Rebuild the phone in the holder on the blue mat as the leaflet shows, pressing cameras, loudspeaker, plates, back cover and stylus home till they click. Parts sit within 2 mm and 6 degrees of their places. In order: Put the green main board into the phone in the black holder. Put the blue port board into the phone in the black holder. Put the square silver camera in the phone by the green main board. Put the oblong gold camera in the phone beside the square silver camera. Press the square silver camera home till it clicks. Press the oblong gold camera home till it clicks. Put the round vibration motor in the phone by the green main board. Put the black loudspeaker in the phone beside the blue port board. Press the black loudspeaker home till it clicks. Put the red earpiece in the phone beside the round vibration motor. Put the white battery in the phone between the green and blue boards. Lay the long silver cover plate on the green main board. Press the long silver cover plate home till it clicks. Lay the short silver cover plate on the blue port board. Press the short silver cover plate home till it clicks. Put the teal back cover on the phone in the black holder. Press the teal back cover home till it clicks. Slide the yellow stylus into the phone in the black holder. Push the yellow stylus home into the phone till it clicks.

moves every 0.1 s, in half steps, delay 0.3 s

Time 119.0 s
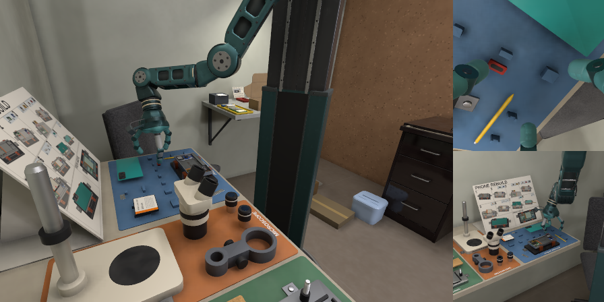C522 R437580438490598516451481585084t500450652i544525653m457525652e497503432

R493500512
R494500515
R494500515
R492500514
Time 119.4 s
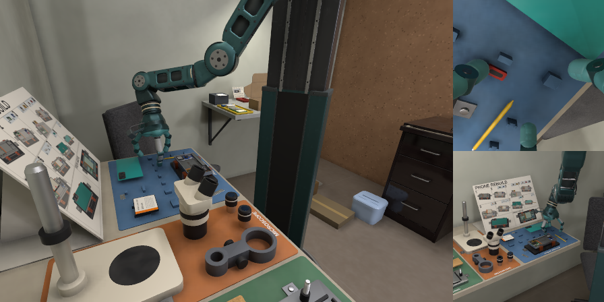C522 R437582439491598517451481585084t500450652i544525653m457525652e495502433

R492500514
R492500514
R492500514
R492500514
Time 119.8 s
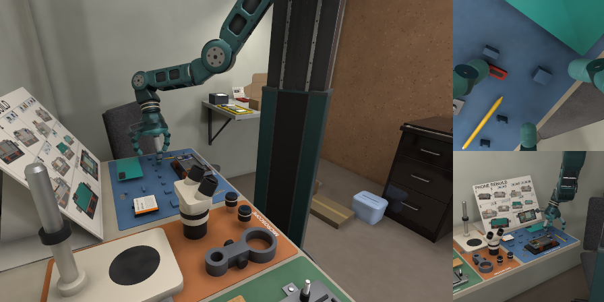C522 R435582442491598517451481585084t500450652i544525653m457525652e493500434

R494500513
R496500509
R499500502
R502494496
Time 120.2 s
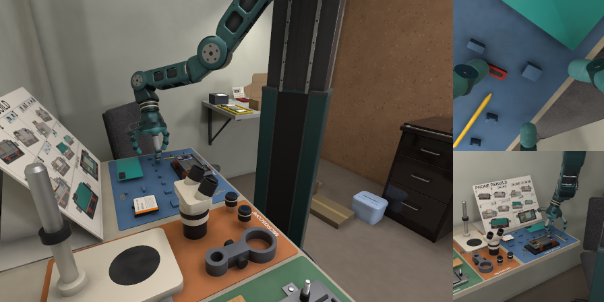C522 R434582445491598516451481585084t500450652i544525653m457525652e490498436

R503486493
R505474493
R503464497
R501474498
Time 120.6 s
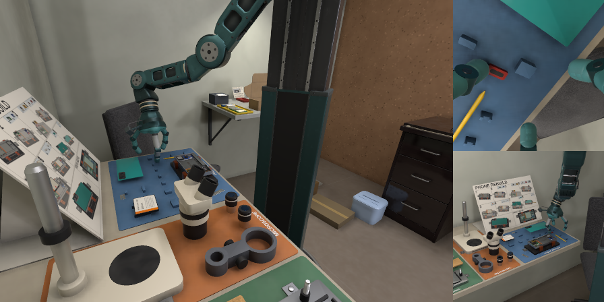C522 R433582446491598517451481585084t500450652i544525653m457525652e489497437

hold
hold
R500500500
hold
